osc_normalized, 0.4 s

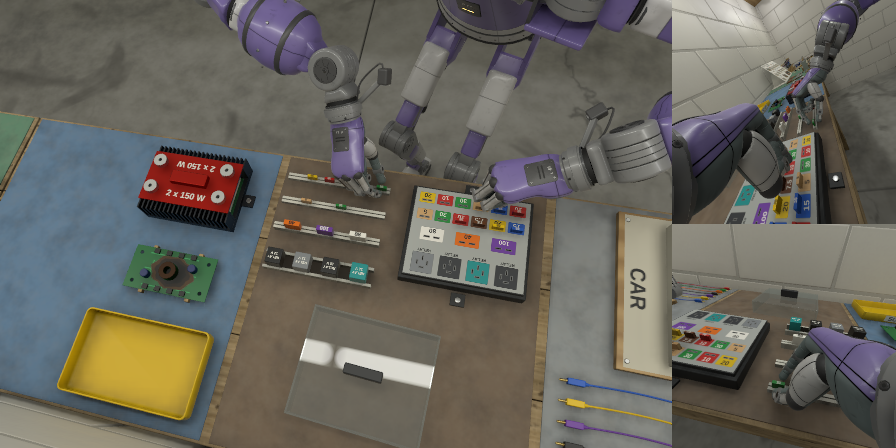R 461 40 24, -7 48 -87, 97 25 5, 5, tips 15 32 124, 16 62 126, 7 43 74, -10 40 66. L 415 218 85, 15 -32 -94, -61 72 -34, 0, tips 21 -44 81, 17 -48 125, 6 -43 74, -10 -40 66. Base. Camera 800 256 827, -27 -28 -92, -54 84 -9

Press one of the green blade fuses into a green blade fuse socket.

[0.001, -0.003, 0.000, 0.000, 0.000, 0.000, 1.00, 0.001, 0.021, 0.000, 0.001, -0.028, -0.001, 0.000, 0.000, 0.000, 0.000, 0.000, 0.000, 0.000, 0.000, 0.000, 0.000, 0.000, 0.000, 1.00, 0.000, 0.000, 0.000, 0.000, 0.000, 0.000, 0.000, 0.000, 0.000, 0.000, 0.000, 0.000, 0.000, 0.000, 0.000]
